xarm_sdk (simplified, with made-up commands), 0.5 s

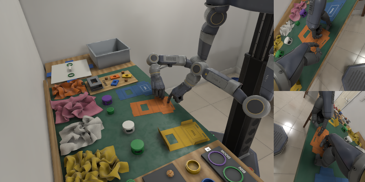R 425 -202 820, 2 6 -100, 24 97 7, 17, tips 16 24 108, 17 67 108, 6 44 74, -10 40 66, -21 39 60. L 363 -85 838, -14 7 -99, -87 48 16, 0, tips 33 -78 95, 28 -115 120, 5 -40 64, -10 -37 59, -22 -38 54. Base. Camera 912 633 1523, -31 -77 -56, -91 41 -6
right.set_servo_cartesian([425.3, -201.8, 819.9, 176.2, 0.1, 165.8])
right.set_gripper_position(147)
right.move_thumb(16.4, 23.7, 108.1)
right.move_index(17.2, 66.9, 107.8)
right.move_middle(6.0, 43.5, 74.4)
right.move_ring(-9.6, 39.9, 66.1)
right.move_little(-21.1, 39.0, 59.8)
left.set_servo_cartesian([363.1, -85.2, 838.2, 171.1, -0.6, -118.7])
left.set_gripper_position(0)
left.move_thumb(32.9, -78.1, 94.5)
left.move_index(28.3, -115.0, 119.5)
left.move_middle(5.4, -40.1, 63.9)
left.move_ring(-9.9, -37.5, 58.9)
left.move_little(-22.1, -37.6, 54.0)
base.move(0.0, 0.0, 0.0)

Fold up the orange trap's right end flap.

right.set_servo_cartesian([429.4, -184.2, 829.6, 176.0, 0.1, 166.0])
right.set_gripper_position(60)
right.move_thumb(17.5, 33.5, 102.9)
right.move_index(16.7, 67.2, 108.1)
right.move_middle(5.9, 43.6, 74.5)
right.move_ring(-9.7, 39.8, 66.1)
right.move_little(-20.9, 39.0, 60.2)
left.set_servo_cartesian([358.6, -82.6, 825.5, 167.0, 0.1, -119.0])
left.move_index(30.4, -101.7, 124.6)
left.move_middle(5.5, -40.7, 64.2)
left.move_ring(-9.9, -37.5, 58.8)
left.move_little(-22.0, -37.6, 54.0)
base.move(-0.1, -0.2, 0.0)
